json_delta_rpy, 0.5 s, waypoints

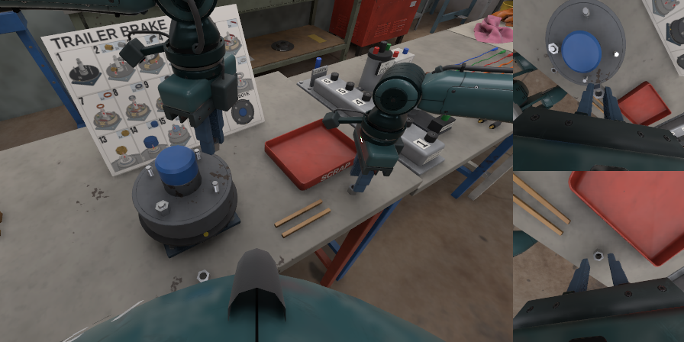R 447 -215 45, -1 -1 -100, 99 -10 -1, 34. L 410 71 184, 0 -1 -100, 91 -42 0, 18. Base. Camera 108 0 451, 66 0 -75, 0 -100 0

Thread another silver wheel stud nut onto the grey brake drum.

{"right": {"position": {"x": -0.2, "y": -0.1, "z": 0.7}, "rotation": {"roll": 0.0, "pitch": -0.1, "yaw": -0.2}}, "left": {"position": {"x": 2.7, "y": 109.0, "z": 10.7}, "rotation": {"roll": 0.3, "pitch": 0.2, "yaw": 7.6}, "grip": 0.12}, "base": {"forward": 0.2, "left": 0.0, "turn_left": 0.0}}
